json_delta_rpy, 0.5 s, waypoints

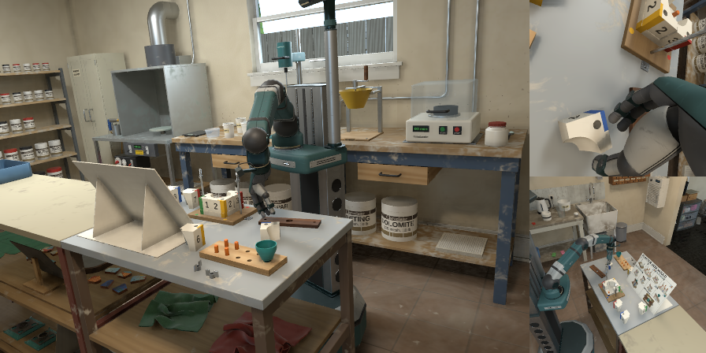R 489 424 910, -14 41 -90, -19 -90 -38, 43, tips 15 18 124, 24 76 126, 7 76 126. Base. Camera 1182 1421 1346, -55 -79 -26, -81 59 -8

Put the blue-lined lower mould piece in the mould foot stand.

{"arm": {"position": {"x": -13.4, "y": 2.3, "z": -13.7}, "rotation": {"roll": -9.0, "pitch": -1.2, "yaw": -13.9}, "thumb": {"thumb_x": -0.1, "thumb_y": 0.1, "thumb_z": 0.0}, "index": {"index_x": 0.0, "index_y": -0.1, "index_z": 0.0}, "middle": {"middle_x": 0.0, "middle_y": -0.5, "middle_z": 0.0}}}
